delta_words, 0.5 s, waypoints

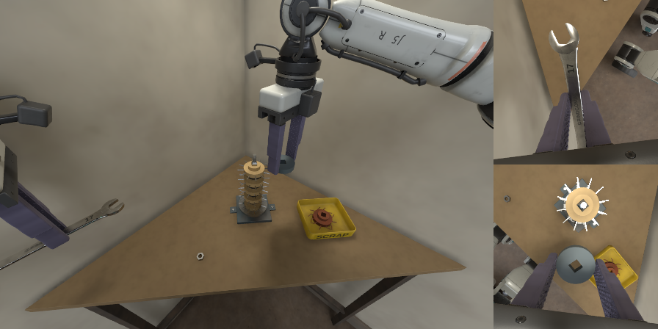R 81 252 319, 0 100 -1, 71 1 71, 55. L -327 286 161, 0 100 0, 71 0 -71, 17. Base. Camera 507, 0 64 77, 100 0 0

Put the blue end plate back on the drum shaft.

R left 60 down 2 away 57 tipaway 1 ccw 4 close 10 L up 1 tipaway 0 close 17 B500500500
